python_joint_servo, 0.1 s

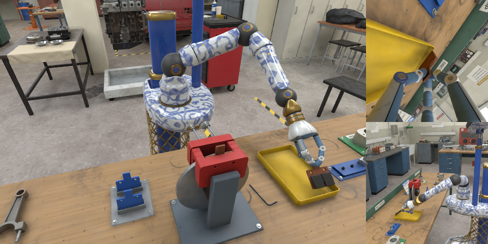R joints -87 66 -56 100 1 1 68, 586 350 83, 82 -1 -58, 58 -1 82, 0, tips 0 -8 146, 2 7 145, -7 6 143. Torso joints 522. Base. Camera 956 -216 608, -79 23 -56, 28 96 -1
arm.servo_j([-1.515, 1.149, -0.985, 1.752, 0.014, 0.020, 1.189])
arm.gripper.move(0.000)
arm.move_thumb(0.000, -0.008, 0.146)
arm.move_index(0.002, 0.007, 0.145)
arm.move_middle(-0.007, 0.006, 0.143)
torso.move(0.522)
base.move(0.000, 0.000, 0.000)

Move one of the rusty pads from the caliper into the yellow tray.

arm.servo_j([-1.519, 1.208, -0.984, 1.743, 0.042, -0.004, 1.212])
arm.gripper.move(0.041)
arm.move_thumb(0.000, 0.022, 0.123)
arm.move_index(-0.028, -0.016, 0.112)
arm.move_middle(0.022, -0.012, 0.116)
